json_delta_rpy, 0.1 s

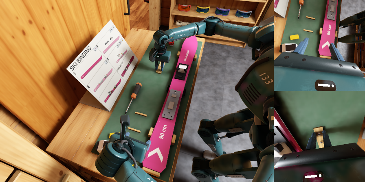R 527 -189 37, 0 0 -100, 100 0 0, 22. L 463 318 169, -2 -61 -79, -100 4 0, 72. Base. Camera 338 536 745, 28 -57 -77, -93 -36 -7

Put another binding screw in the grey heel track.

{}
